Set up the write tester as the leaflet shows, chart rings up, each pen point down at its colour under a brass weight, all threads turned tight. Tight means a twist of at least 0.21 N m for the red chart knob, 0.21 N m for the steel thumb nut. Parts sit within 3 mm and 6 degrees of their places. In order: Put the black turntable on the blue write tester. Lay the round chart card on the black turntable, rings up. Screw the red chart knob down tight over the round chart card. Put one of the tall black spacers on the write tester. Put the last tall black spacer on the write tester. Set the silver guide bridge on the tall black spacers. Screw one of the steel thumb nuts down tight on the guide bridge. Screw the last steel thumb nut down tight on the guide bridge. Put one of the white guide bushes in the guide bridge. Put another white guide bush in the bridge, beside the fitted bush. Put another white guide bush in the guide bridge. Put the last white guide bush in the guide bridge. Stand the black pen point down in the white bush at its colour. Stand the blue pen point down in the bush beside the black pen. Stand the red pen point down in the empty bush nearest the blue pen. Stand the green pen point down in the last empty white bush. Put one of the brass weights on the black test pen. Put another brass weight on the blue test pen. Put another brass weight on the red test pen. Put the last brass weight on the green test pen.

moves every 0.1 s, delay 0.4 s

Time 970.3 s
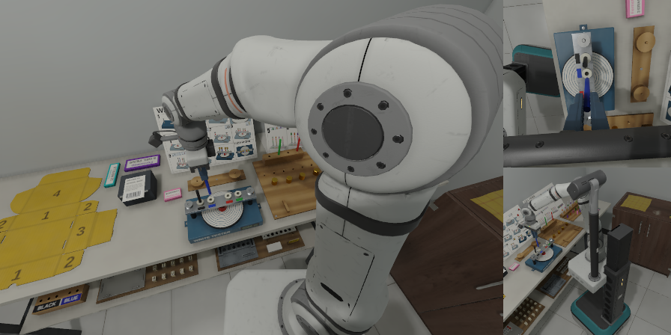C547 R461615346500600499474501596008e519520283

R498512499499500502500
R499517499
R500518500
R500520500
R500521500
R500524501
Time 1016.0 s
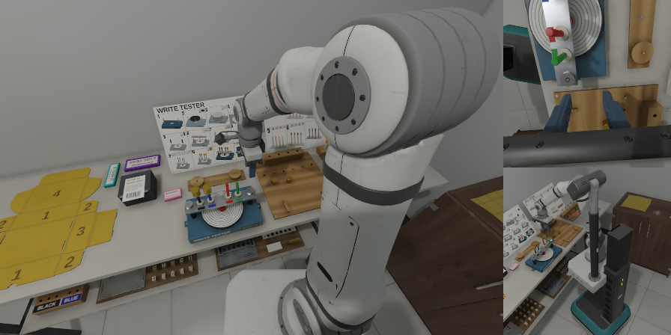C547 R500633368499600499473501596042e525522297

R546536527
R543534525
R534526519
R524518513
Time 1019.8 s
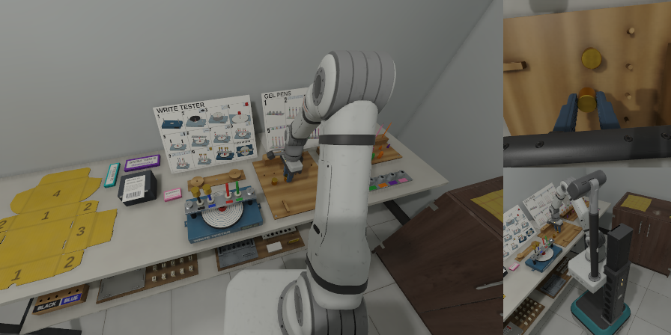C547 R532664385500600499474501596025e532533322

R458460472
R458460472
R458460473
R457462473
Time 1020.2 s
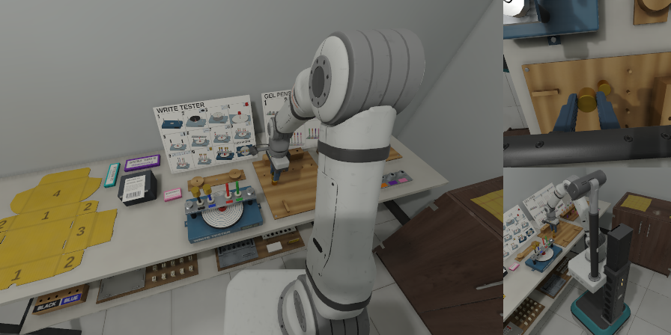C547 R515648374500600499474501596025e526525304

R456468472
R457477473500500501500
R465487478
R475495485
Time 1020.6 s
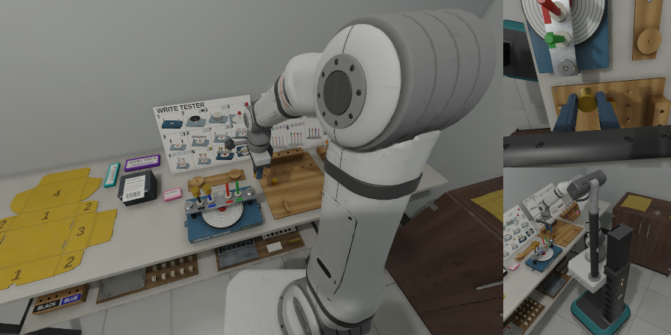C547 R497631363500600499474501596025e525520289

R487499492
hold
hold
hold
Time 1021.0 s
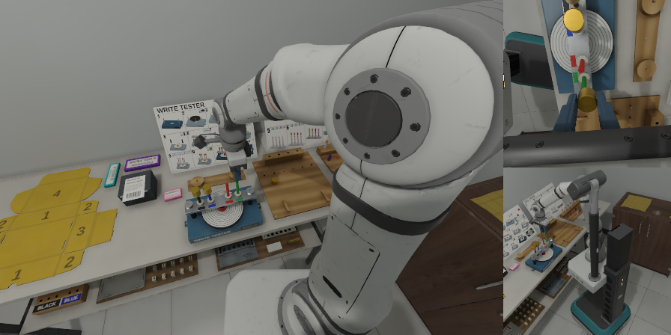C547 R481623353500600500473500596025e524519283

hold
hold
hold
R494502499
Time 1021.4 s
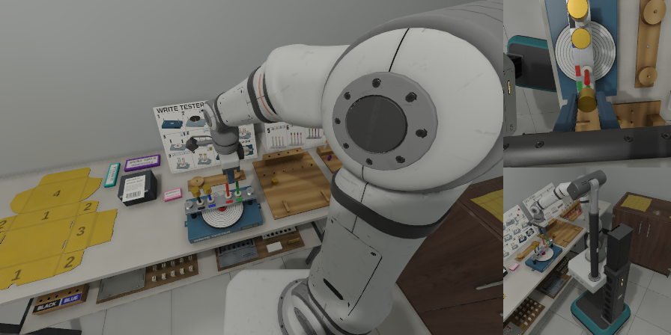C547 R479623351500600499473501596025e524519282

R488505498500500499500
R490509498
R495511499
R499511499
R499510498
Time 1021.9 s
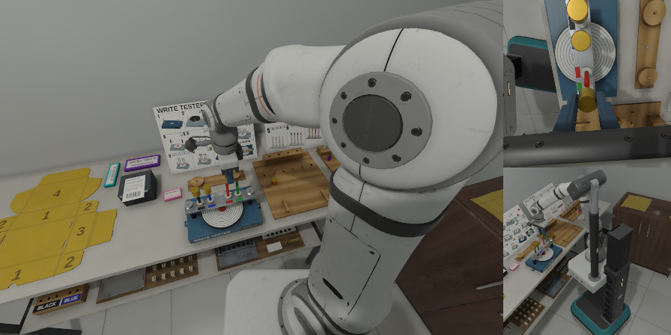C547 R477624351500600499474501596025e523519284

R499509498
R499507499
R499504499
hold
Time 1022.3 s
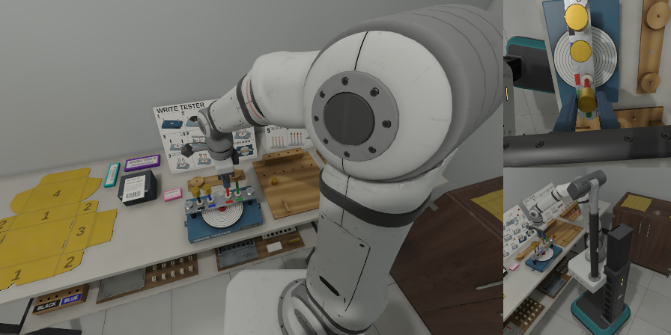C547 R475629350501600499474501596025e521520286

hold
hold
R501500500500500500517
hold
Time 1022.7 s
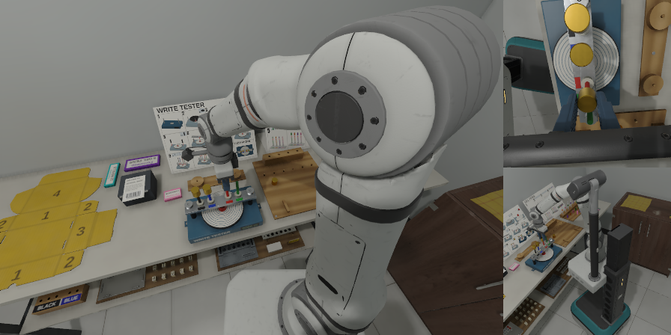C547 R475631350501600499474501596025e520520287

R500500500
hold
hold
hold
hold
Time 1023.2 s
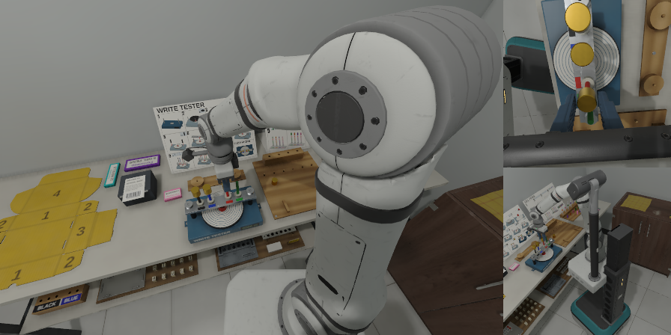C547 R475631350501600499474501596040e520520287

hold
R502490501
R506480505
R522480517
R537490529
R545509535
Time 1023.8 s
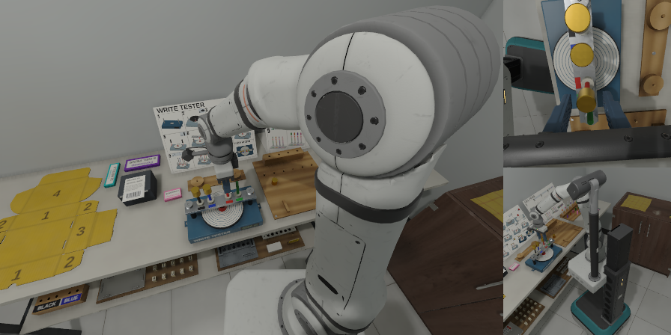C547 R475630350501600499473501596042e521520286

R544525535
R541537533
R539543532
R539546531
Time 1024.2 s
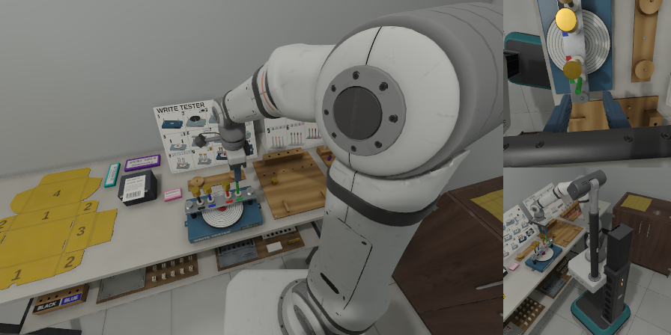C547 R488626360500600499474501596042e524520288

R538546531500499500500
R537545530
R535542528
R527533522
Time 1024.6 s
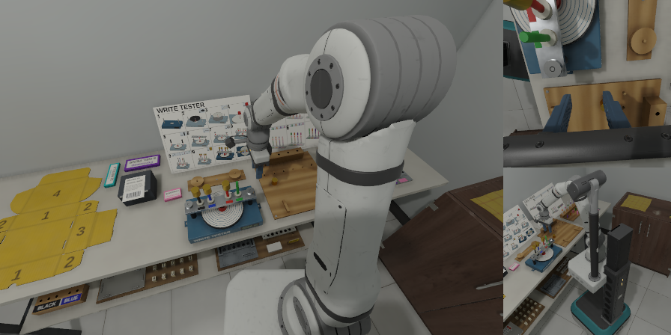C547 R505643373500600499474501596042e524525304

R519522514
R509511507
hold
hold
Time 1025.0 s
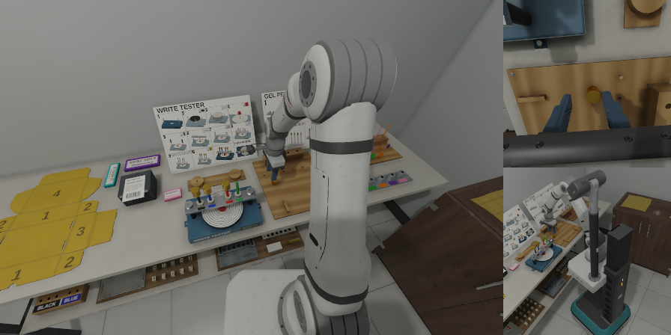C547 R519659384500600498473502596042e527533321

hold
hold
R500506500
R500513500500501500500
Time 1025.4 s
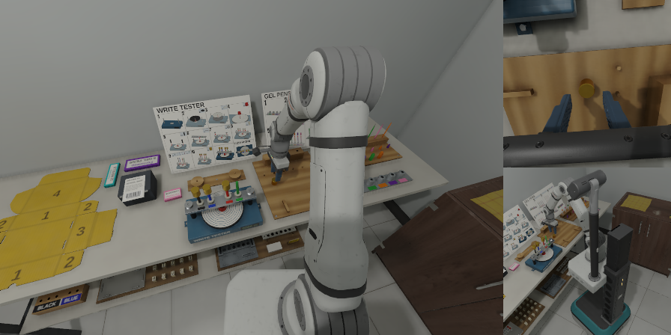C547 R522662387500600499473501596042e528535324

R500517500
R500518500
R500516499
R500513499
R500507500
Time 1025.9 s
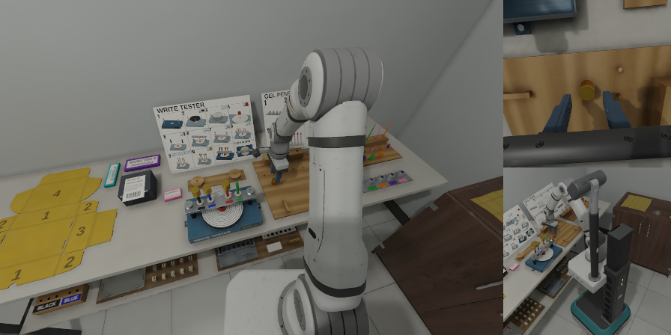C547 R521666387500600499474501596042e528537326

hold
hold
R500500500500500500478
hold
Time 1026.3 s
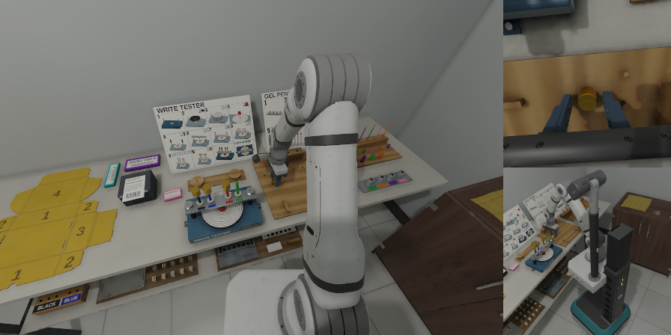C547 R521672386500600499474501596042e528539330

hold
hold
hold
hold
hold
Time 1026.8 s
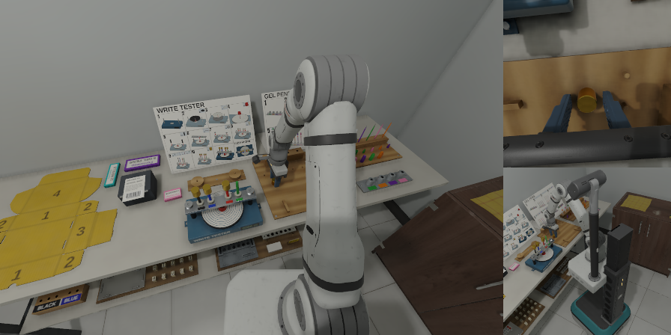C547 R521672386500600499474501596034e528539330

R500500500500500500492
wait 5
R498492498
R495482494
R487471486
R478464478
R473459474
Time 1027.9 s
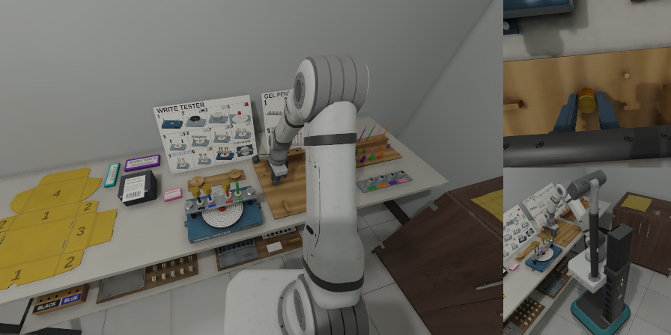C547 R521672386500600499474501596025e527539329

R472457472
R471456471
R471456471
R471456471
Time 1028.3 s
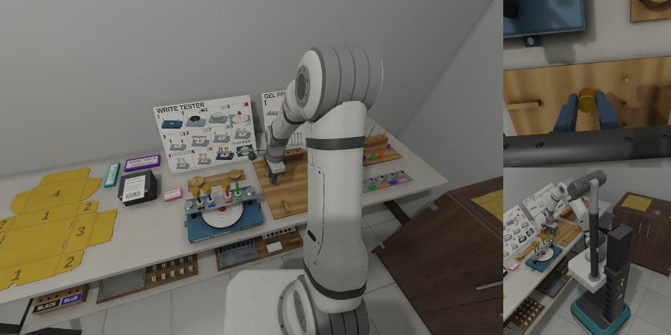C547 R515660380500600499474501596025e525530316

R471457472
R471459472
R472464473
R478474478
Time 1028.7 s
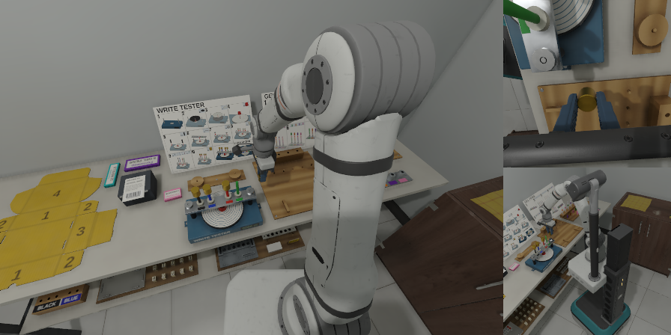C547 R503641368500600499474501596025e524522297

R484485485
R491494493
hold
R500499500
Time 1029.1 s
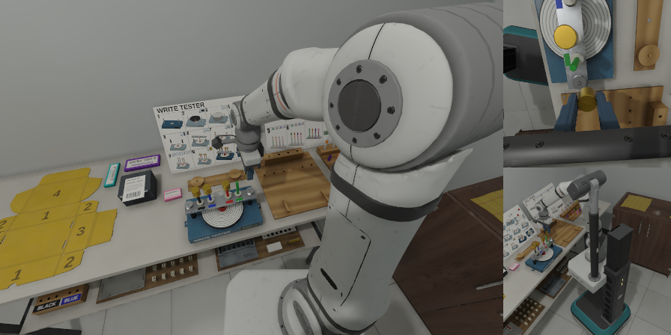C547 R491625357500600499473501596025e526519283

hold
R500499500501500500500
R500500500
hold
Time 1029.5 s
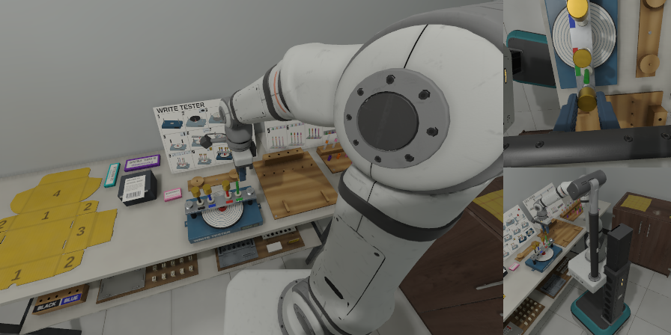C547 R488623354500600499473501596025e526519282

hold
R493501498
R488503497
R489507497
